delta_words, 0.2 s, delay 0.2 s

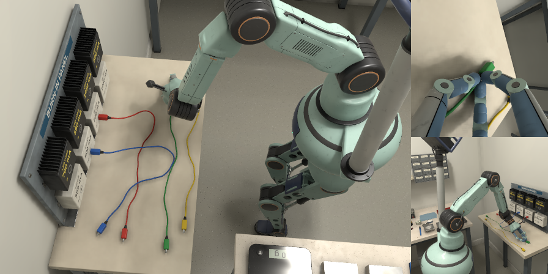R -66 1131 853, -16 64 75, 78 -38 49, 3, tips 0 -8 147, 10 6 148, -8 6 148. Base. Camera 1147, 3 86 50, 100 -4 0

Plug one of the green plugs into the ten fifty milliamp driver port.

R right 1 down 3 away 2 tipaway 0 close 3t500506496i488493494m511492493 B500500500
